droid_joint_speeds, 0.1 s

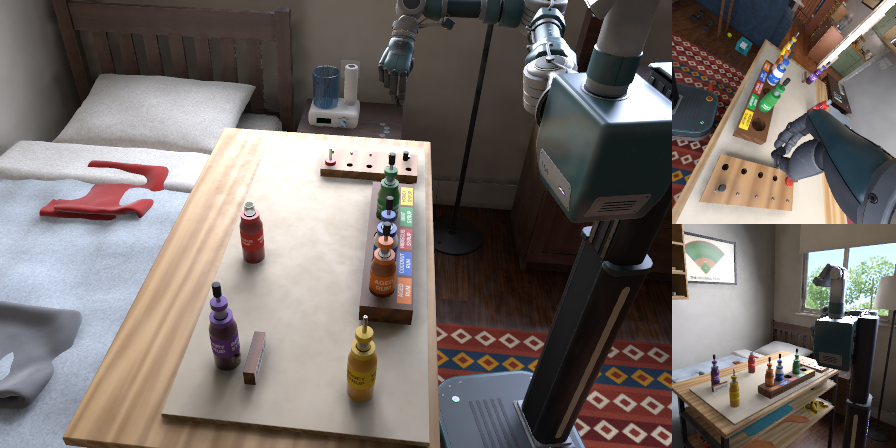R joints 76 113 -76 102 131 -81 -77, 291 -470 263, 0 0 -100, 44 90 -1, 6, tips 14 36 124, 24 57 126, 6 57 125, -10 42 57, -22 42 51. Torso joints 719. Base. Camera 630 845 934, -11 -77 -63, -99 13 2

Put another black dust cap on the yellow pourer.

[-0.06, -0.12, 0.17, 0.62, -0.11, 0.39, 0.65, 1.00, 0.000, 0.000, 0.000, 0.000, 0.000, 0.000, 0.000, 0.000, 0.000, 0.000, 0.000, 0.000, 0.000, 0.000, 0.000, 0.000, 0.000, 0.000, 0.00]
